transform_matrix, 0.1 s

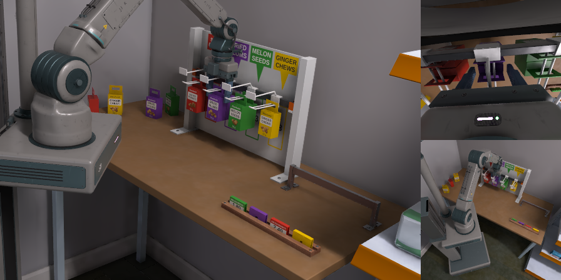R 441 442 191, 0 0 -100, 72 -69 0, 72. Base. Camera 458 -1290 707, -2 93 -36, 100 5 8
matrix: 0.690 0.724 -0.001 0.441 0.724 -0.690 0.004 0.442 0.002 -0.003 -1.000 0.191; gripper: 0.072
base: 0.000 0.000 0.000

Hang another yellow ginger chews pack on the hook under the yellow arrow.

matrix: 0.690 0.724 -0.001 0.440 0.724 -0.690 0.004 0.441 0.002 -0.003 -1.000 0.194
